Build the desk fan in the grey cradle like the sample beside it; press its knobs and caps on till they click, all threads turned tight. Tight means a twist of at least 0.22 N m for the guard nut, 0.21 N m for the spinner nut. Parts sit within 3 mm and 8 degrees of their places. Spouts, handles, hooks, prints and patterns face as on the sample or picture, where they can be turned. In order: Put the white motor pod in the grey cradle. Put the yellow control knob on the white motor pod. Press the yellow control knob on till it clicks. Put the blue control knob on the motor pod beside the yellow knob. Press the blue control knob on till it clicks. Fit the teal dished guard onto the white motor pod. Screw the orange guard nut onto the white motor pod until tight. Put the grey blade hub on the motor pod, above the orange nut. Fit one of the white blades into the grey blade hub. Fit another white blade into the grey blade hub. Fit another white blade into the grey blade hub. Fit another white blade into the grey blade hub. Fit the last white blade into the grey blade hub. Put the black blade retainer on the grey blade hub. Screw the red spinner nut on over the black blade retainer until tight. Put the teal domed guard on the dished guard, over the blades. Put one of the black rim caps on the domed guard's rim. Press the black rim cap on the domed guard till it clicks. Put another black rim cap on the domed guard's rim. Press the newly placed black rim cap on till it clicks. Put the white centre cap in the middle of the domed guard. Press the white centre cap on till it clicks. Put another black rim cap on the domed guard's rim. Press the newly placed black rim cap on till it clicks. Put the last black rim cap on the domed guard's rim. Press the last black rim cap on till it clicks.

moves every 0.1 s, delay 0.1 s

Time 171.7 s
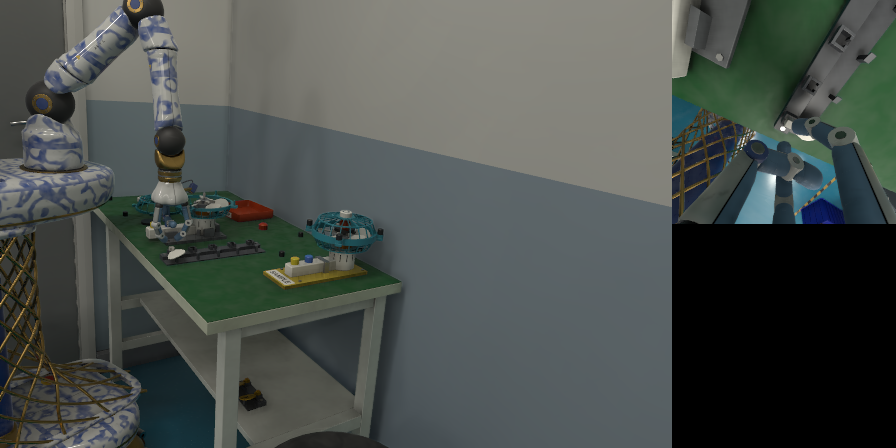C515 R399608586500600500557500418029t500529602i517509646m483510647e378468601

hold
hold
R502507500
R502515500
R501515500
R501510500
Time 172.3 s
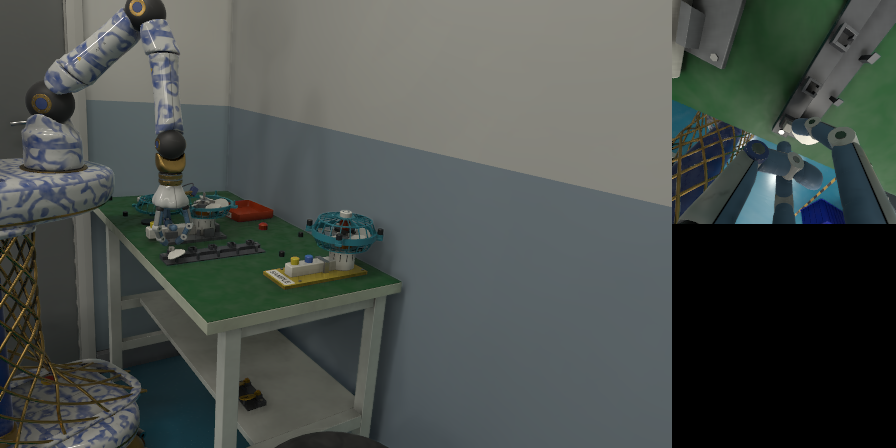C515 R400612587500600500557500418029t500529602i517509646m483510647e380471599

R500505501
hold
hold
hold
Ri495498499m505497499
hold
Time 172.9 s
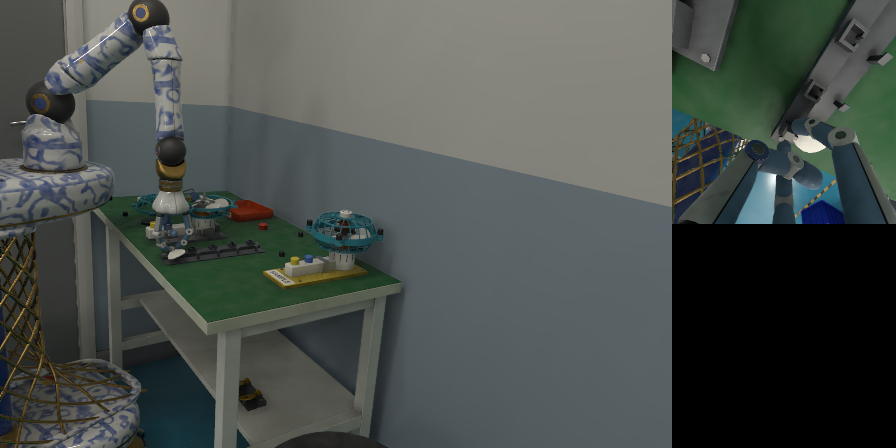C515 R400614587500600500557500418028t500529602i517509646m483510647e382473597

Ri495497499m505497499
Ri495497499m506497498
Ri495497499m506497498
Ri494498499m506497498
Ri494498498
